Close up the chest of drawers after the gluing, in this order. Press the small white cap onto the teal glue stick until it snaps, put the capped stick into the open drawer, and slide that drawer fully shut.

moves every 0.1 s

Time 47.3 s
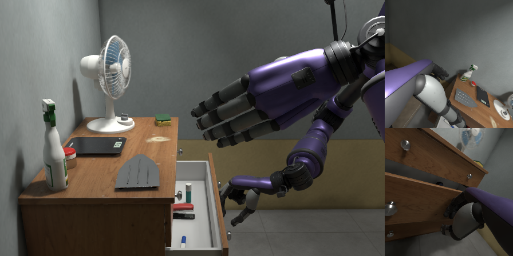C518 R537704596458591500425465556034t526549718i540605717m511614719r483571615l463568604e660623677 L526551474455550574579483559168t526518716i537318718m507317719r478316713l451319680e629596367

R451498498i504518503e468497481
R451498498i504518503e468496481
R451498499i504518504e468496480
R452497499i504518504e469496479
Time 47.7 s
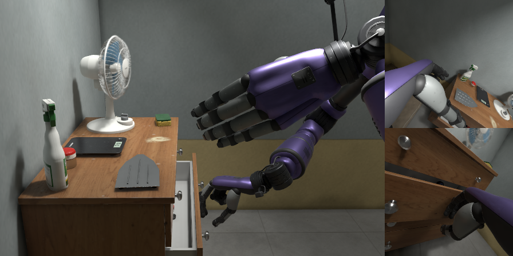C518 R518705595459591500424466556037t526550718i541611719m511615719r483571615l463568604e649622670 L526551474455550574579483559168t526518716i537318718m507317719r478316713l451319680e629596366

R454497500i504517503e469495478
R460497500i504516502
R468497500i504516502
R481497501
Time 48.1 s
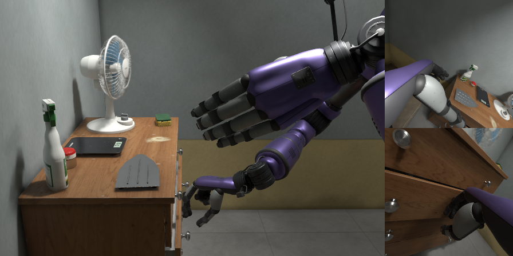C518 R503705595460592499424467556039t526550718i542615720m511615719r483571615l463568604e641621664 L526551474455550574579483559168t526518716i537318718m507317719r478316713l451319680e629596366

R491496501
hold
Ri502513501
hold
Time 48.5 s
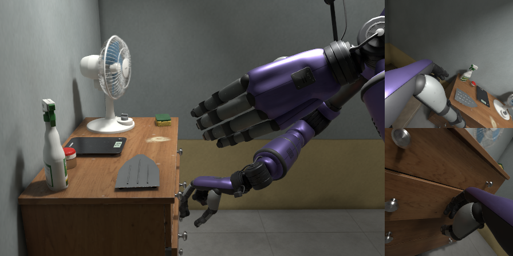C518 R502705594459591499424467556040t526549718i542616720m511615719r483571615l463568604e640621664 L526551474455550574579483559168t526518716i537318718m507317719r478316713l451319680e629596366

R493496501
R491496502i502513502
R489496502i502513502
R488496502
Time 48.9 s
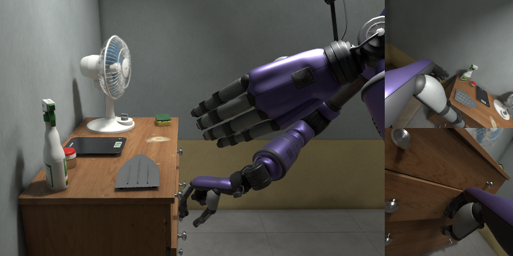C518 R500705595459591499424466555038t526549718i541613719m511615719r483571615l463568604e640621663 L526551474455550574579483559168t526518716i537318718m507317719r478316713l451319680e629596366

R488496501
R488496501i503516503
R488496501
R488496502
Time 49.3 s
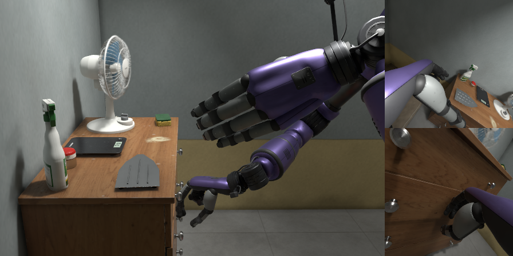C518 R497705594459591499424466556039t526549718i541614720m511615719r483571615l463568604e639621662 L526551474455550574579483559168t526518716i537318718m507317719r478316713l451319680e629596366

R489496502i503515502
R489496502e486495491
R489497501
R487497501
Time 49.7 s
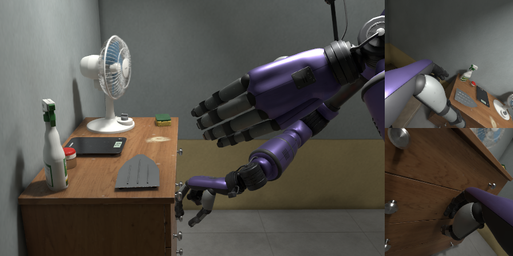C518 R496704595458591499425465556037t526549718i540610719m511615719r483571615l463568604e637620661 L527551474455550574579483559168t526518716i537318718m507317719r478316713l451319680e629596366

R501499500500500500500i505520502
R502498501500499498500i505522503
Ri504519502
Ri503513501
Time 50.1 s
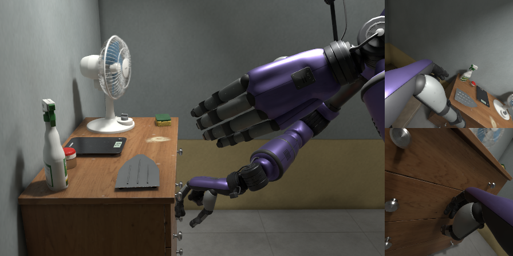C518 R497705594458591499424466556040t526549718i542617720m511615719r483571615l463568604e638621662 L526551474455550574579483559168t526518716i537318718m507317719r478316713l451319680e629596366

R495496502500500499500
hold
R496496502t500497500i503517502m500503500
R505494502500500498500t500489500i502526501m500511500
R517492503t500481500i502534499m500519500
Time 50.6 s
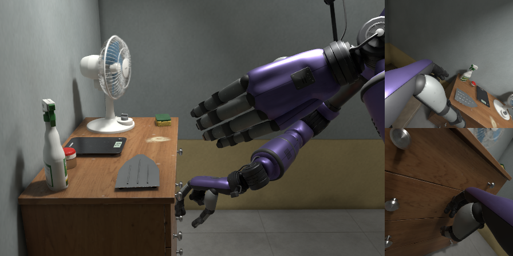C518 R499704595459591499424466556058t526542718i543630720m511623719r483571615l463568604e639621662 L526552474455550574579483559168t526518716i537318718m507317719r478316713l451319680e629596366

R530489503t500484500i501534498m500516500e508498512
R539488502500499497500i500521497
R540483502501500493500i498494500
R536478501501501488500i498482501
